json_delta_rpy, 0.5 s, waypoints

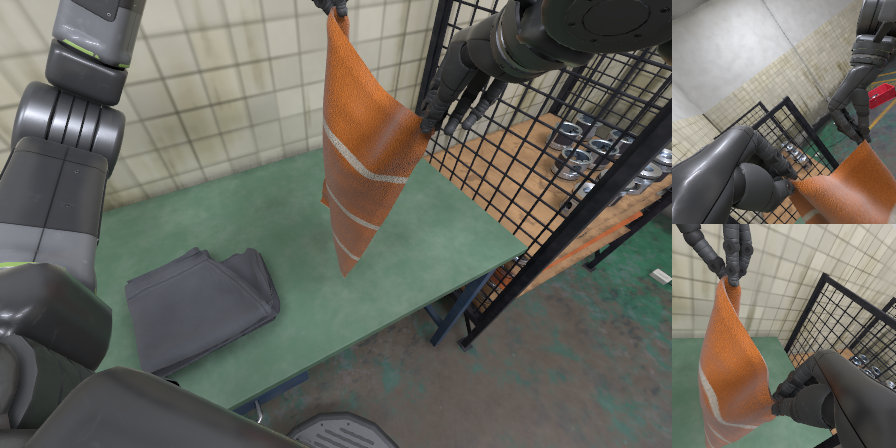R 420 34 1294, 9 29 -95, 99 10 12, 0, tips 16 43 126, 21 53 126, 5 49 126, -13 47 122, -28 49 109. L 492 184 1383, 15 -42 -89, -39 80 -45, 0, tips 13 -41 124, 22 -52 126, 3 -48 126, -12 -47 122, -27 -48 109. Base. Head 20 49. Camera 66 28 1481, 62 23 -75, 34 -94 0

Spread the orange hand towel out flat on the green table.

{"right": {"position": {"x": -7.9, "y": 25.8, "z": 17.1}, "rotation": {"roll": -7.0, "pitch": -7.8, "yaw": -8.4}, "thumb": {"thumb_x": 4.8, "thumb_y": 43.7, "thumb_z": -24.1}, "index": {"index_x": -2.4, "index_y": -23.9, "index_z": -11.2}, "middle": {"middle_x": 0.3, "middle_y": -12.1, "middle_z": -6.9}, "ring": {"ring_x": 0.0, "ring_y": -0.1, "ring_z": 0.0}, "little": {"little_x": 0.1, "little_y": 0.0, "little_z": 0.0}}, "left": {"position": {"x": 6.8, "y": 49.7, "z": -25.6}, "rotation": {"roll": 2.7, "pitch": 0.1, "yaw": 14.4}, "thumb": {"thumb_x": 7.8, "thumb_y": -37.1, "thumb_z": -21.7}, "index": {"index_x": -4.3, "index_y": 25.6, "index_z": -12.5}, "middle": {"middle_x": 2.9, "middle_y": 11.6, "middle_z": -6.8}, "little": {"little_x": 0.1, "little_y": 0.0, "little_z": 0.0}}, "base": {"forward": 0.0, "left": 0.1, "turn_left": 0.0}, "head": {"pan": -0.2, "tilt": -0.1}}
